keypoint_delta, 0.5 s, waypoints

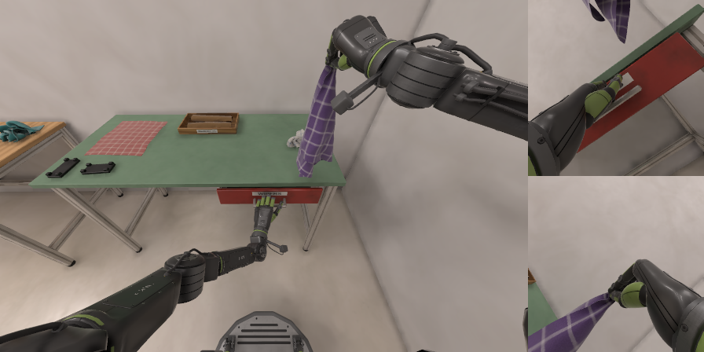R 160 102 484, -1 50 87, -45 -77 44, 0, tips 14 44 124, 21 49 125, 3 52 126, -13 47 121, -27 49 109. L 28 687 477, 16 53 83, -12 84 -52, 0, tips 64 -95 80, 23 -80 105, 5 -85 111, -13 -78 105, -29 -67 91. Base. Head 0 45. Camera 1420, 0 71 71, 100 0 0

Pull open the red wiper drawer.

R500500498501499501501499501t505529485i498484493m501491495r500500500l500500500 L500500499501501500501501500t500499500i500500500m500500500r500500500l501505503 B500500500
